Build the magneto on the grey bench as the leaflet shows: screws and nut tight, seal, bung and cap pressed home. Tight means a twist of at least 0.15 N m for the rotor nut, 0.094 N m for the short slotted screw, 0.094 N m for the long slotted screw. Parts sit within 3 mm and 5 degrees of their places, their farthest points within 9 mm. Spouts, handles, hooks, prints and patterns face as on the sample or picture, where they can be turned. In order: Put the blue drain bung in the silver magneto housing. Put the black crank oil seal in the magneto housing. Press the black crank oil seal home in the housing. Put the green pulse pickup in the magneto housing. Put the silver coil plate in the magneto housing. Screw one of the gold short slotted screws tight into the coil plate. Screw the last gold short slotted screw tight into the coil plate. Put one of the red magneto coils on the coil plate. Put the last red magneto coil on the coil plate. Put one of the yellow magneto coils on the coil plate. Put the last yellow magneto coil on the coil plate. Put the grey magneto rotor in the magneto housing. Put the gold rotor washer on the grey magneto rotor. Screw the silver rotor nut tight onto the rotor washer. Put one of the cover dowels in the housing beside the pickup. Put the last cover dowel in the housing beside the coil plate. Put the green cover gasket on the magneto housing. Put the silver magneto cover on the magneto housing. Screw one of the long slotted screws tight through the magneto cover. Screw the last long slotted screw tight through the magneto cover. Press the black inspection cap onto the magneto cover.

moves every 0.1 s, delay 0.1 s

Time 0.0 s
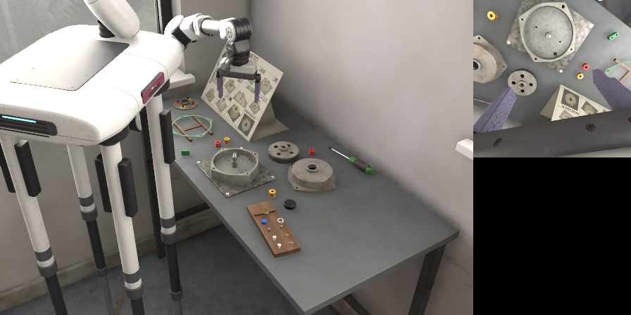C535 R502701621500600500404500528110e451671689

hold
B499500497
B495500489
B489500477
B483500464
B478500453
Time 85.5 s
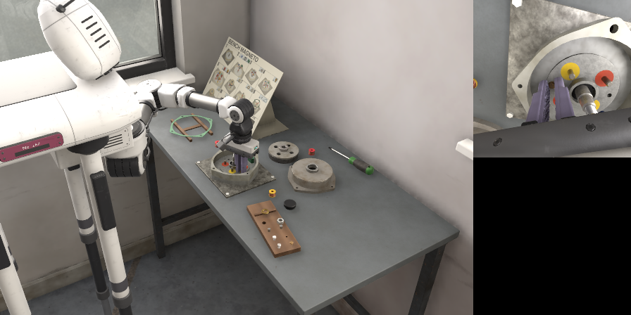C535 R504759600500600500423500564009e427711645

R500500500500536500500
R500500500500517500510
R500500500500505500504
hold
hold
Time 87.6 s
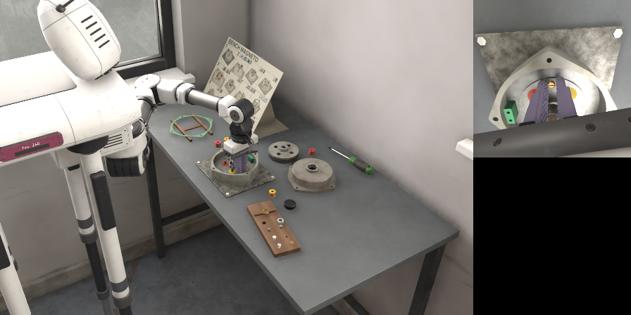C535 R504758600500600501431500428013e426705644

hold
hold
hold
R500500500500500500487
hold
hold
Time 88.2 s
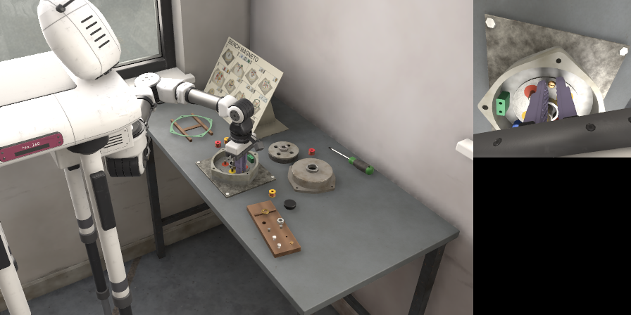C535 R504758600500600501443500418013e426704644

hold
hold
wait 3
R500500500500523500500
R500500500500546500500
R500500500500558500500
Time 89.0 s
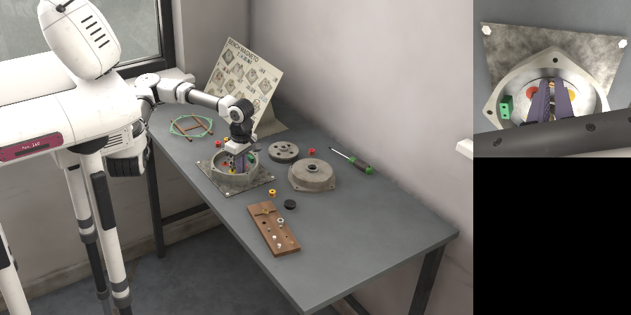C535 R504758600500600501428501431008e426705644

R500500499500558500500e501511501
R499500499500558500500
R499500499500558501500
R499500499500559501500
R499500499500559501500
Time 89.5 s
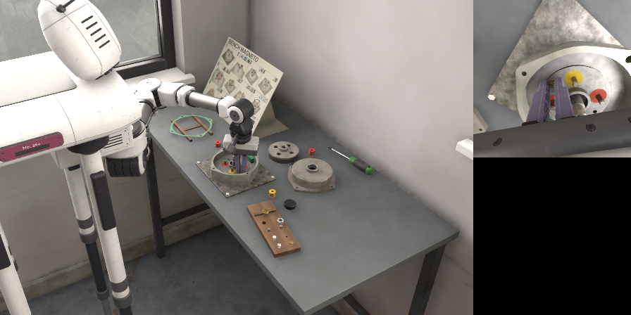C535 R504758600500600501403500526008e427709645

R499500499499558501500
R499500499499555501500
R499500499500537501500
R499500500500518500510
R499500500500505500505
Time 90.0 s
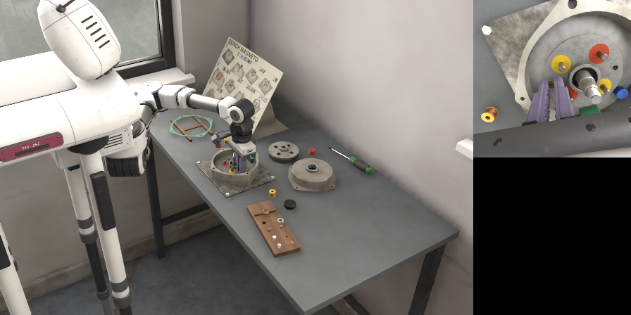C535 R504758600500600501455499589009e427712645

hold
hold
hold
R500500500
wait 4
R500500500500478500500e500500500
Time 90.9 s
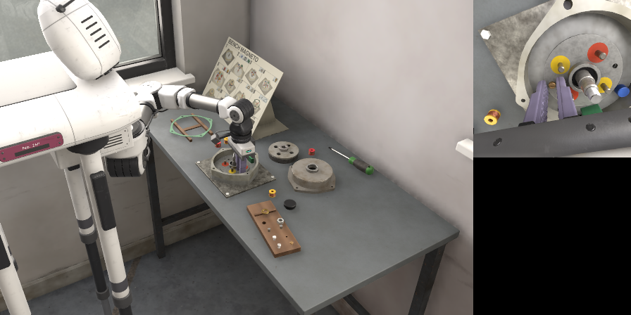C535 R504759600500600501457499590014e427712645

R500500500500455500500
R500500500500443500500
R500500500500442500500
R500500500500441500500e499494500
R500500500500441500500
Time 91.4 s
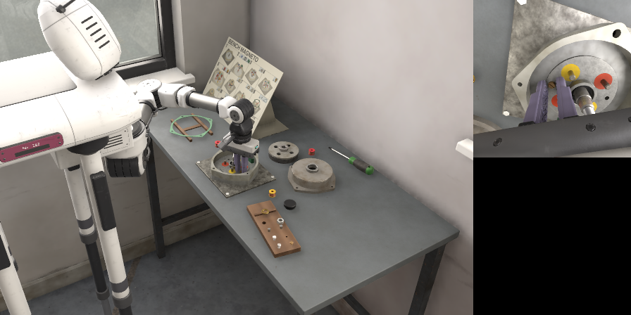C535 R504758600500600501409500541014e427710645

R500500500500442500500
R500501500500442500500
R500500500500442499500
R500500500500445500500e498495500
R500500500500463500500
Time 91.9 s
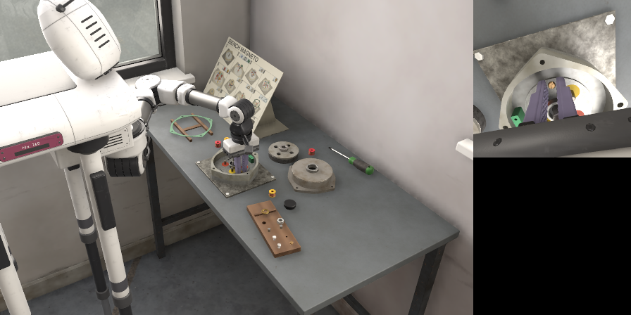C535 R504759600500600501418500442014e426706645

R500500500500483500500
hold
R500500500500499500500
hold
R500500500500500500486
hold
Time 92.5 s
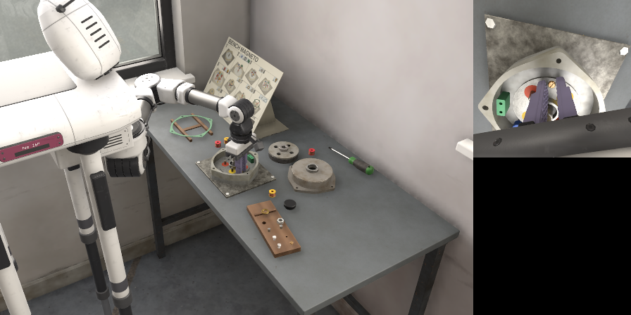C535 R504759600500600501443500418014e426705644

hold
hold
hold
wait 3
R500501500500523500500
R500501500500546500500
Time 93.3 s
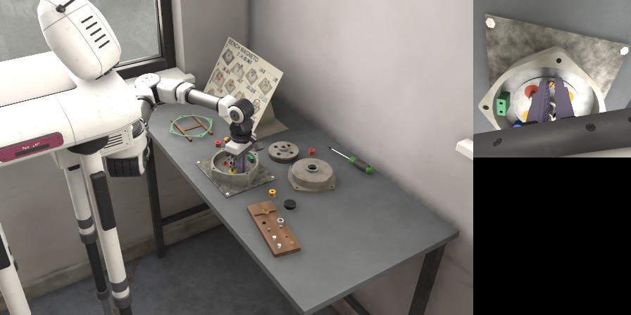C535 R504759600500600501443501418009e426705644

R500501500500558500500
R500501499500559501500
R499501500500559501500
R499501500500559500500
R499501500500559500500e502512500
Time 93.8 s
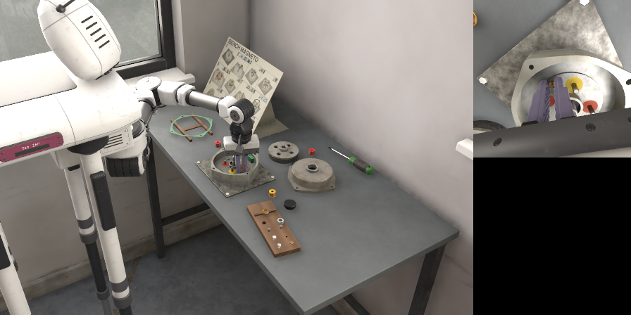C535 R504758600500600501400500496009e427708645

R499501500500559501500
R499501500500559501500
R499501500500556500500
R499501499500538501500
R498501499500518501510
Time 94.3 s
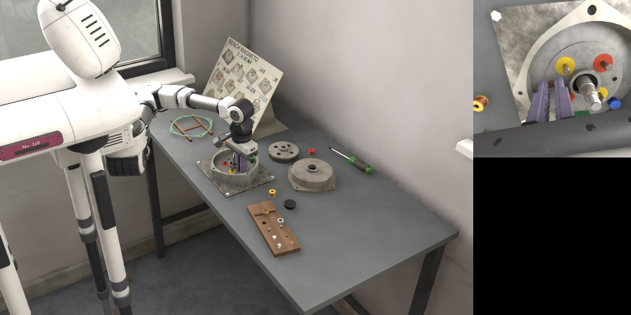C535 R504758600501600501444500583009e427712645

R499501500500505501505
hold
hold
R500500500500500500500
hold
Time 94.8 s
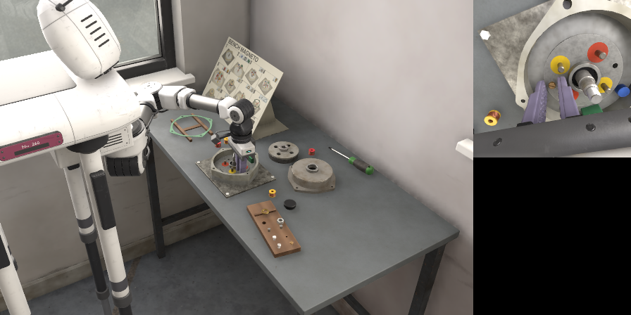C535 R504759600500600501458499591014e427713645

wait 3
R500497500
R500495500
R500496500
R500498500500500500486
hold
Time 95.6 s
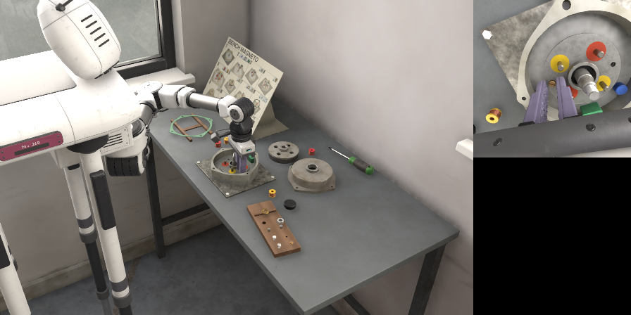C535 R504757600500600501458499591014e428712645

hold
hold
hold
hold
hold
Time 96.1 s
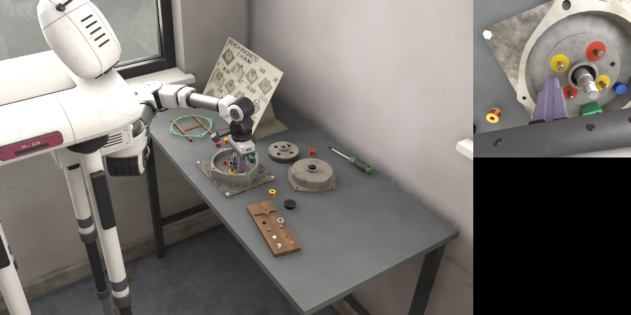C535 R504757600500600501458499591000e428712645

R500501500
R500502500
R500505500
R500509500
R500511500
R500515500500504500500
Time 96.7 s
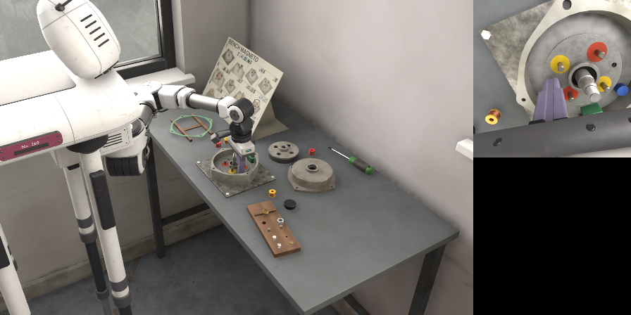C535 R504758600500600501458499591000e427712645

R500516500500523501500
R500516500500545501500e500514500
R500516500500557502500
R499515501500556502500
R499510501500537501500
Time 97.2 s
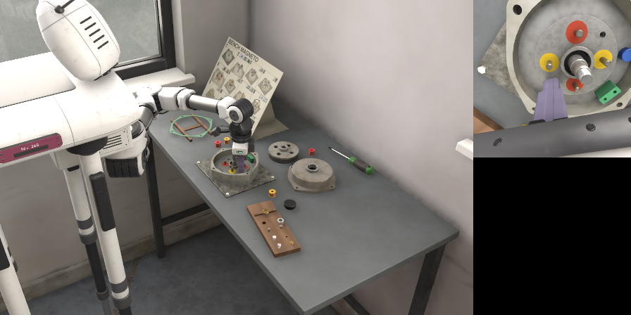C535 R504758599501600501517499599000e428714645

R499504502500516501500
R499499502
R499494502500501501513
R499492501500500500500
R500493500
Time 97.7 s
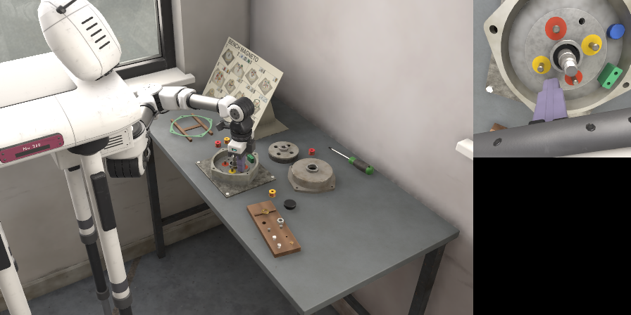C535 R503757600500600500539500592000e428714645

hold
hold
hold
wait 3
R500495500
R500488499
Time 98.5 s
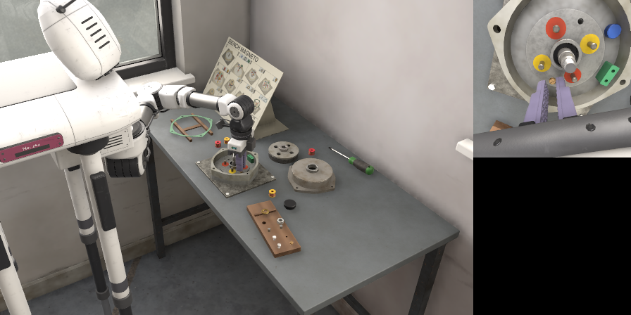C535 R504755600500600500539500592013e428713645

R502476495500497500500e505481499
R505468489500492500500e509462496
R511469477500483500500e520458493
R516477465500474500500e530466491
R519488458500470500500e537475489
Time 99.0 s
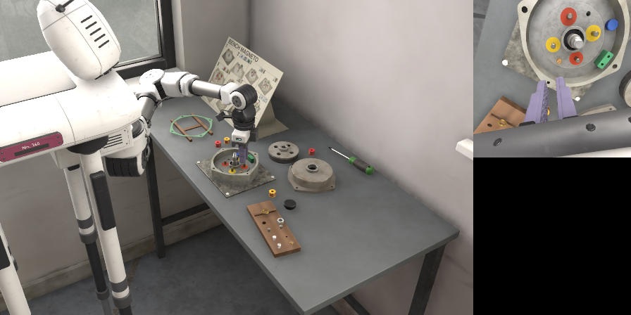C535 R506742593500600501523499597013e432700643

R519496457500469500506e539478486
R518500457500468500500
R519500457500468500500
R519501457500468500500
R519500457500468499500
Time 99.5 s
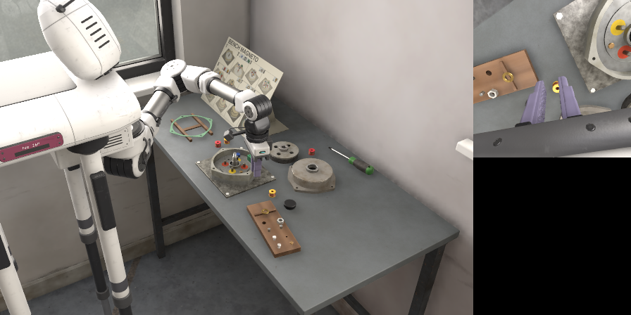C535 R516741571499600501468499595019e452688635

R519500457499468499500e539493477
R519500456499468499500e540501477
R519501457500468500500e539498473
R519500457500468500500e538501471
R519499457500469499500e537504470
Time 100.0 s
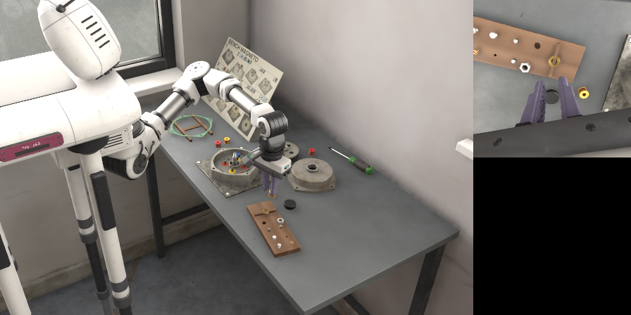C535 R526741548499600501422499563019e472684622

R519500457500469499500e534501468
R520501457500468499500
R519502457499469499500
R517506462499472499500e526507469
R514513468500476500500e524517475
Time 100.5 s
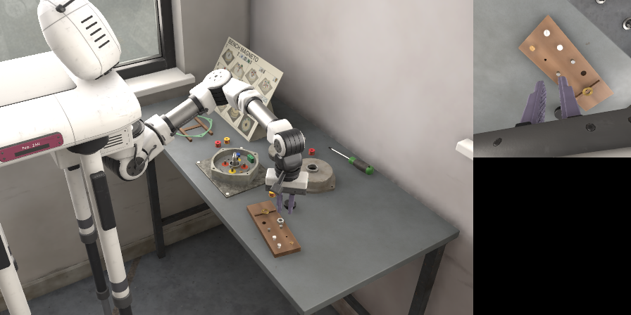C535 R535741526500600501401500513019e489683605

R511522476500482500500
R508527483500488499500
R504525491499493499500
R501520497
R500512500
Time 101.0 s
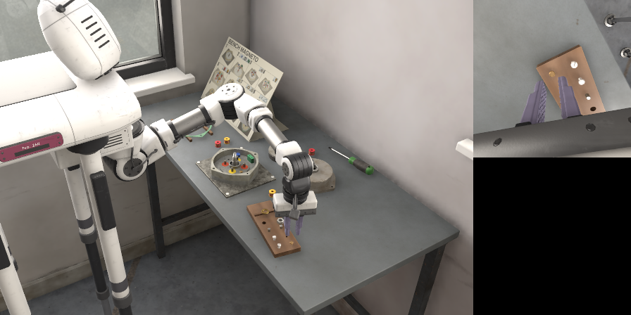C535 R540752517500600500401500488019e497690595

hold
R500500500500500500500
hold
R500501500
R500506499
R500512499
R500515499
